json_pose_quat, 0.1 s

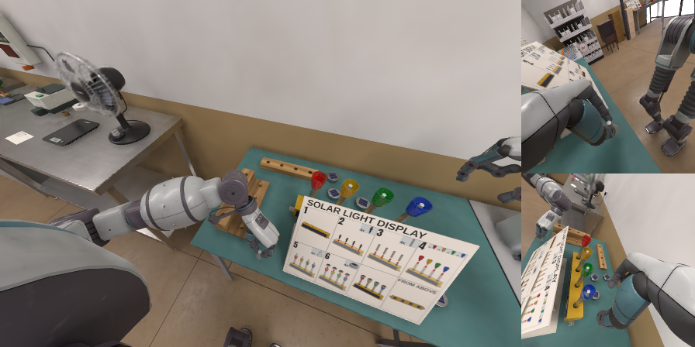R 582 -384 364, 0 0 -100, 48 88 0, 37, tips 21 19 153, 21 97 154, 9 55 92. L 338 96 77, -17 2 -98, 13 99 0, 0, tips 22 -44 153, 25 -72 154, 9 -55 79. Base. Camera 159 28 691, 62 23 -75, 35 -94 0
{"right": {"position": [0.582, -0.384, 0.364], "rotation": [0.001, 0.246, 0.969, 0.001], "gripper": 0.037, "thumb": [0.021, 0.019, 0.153], "index": [0.021, 0.097, 0.154], "middle": [0.009, 0.055, 0.092]}, "left": {"position": [0.338, 0.096, 0.077], "rotation": [0.087, -0.067, -0.994, -0.004], "gripper": 0.000, "thumb": [0.022, -0.044, 0.153], "index": [0.025, -0.072, 0.154], "middle": [0.009, -0.055, 0.079]}, "base": [0.000, 0.000, 0.000]}

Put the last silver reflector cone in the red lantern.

{"right": {"position": [0.582, -0.384, 0.363], "gripper": 0.036, "middle": [0.009, 0.055, 0.093]}, "left": {"position": [0.344, 0.093, 0.128], "rotation": [0.087, -0.054, -0.995, -0.003], "thumb": [0.023, -0.050, 0.151], "index": [0.026, -0.066, 0.152]}}
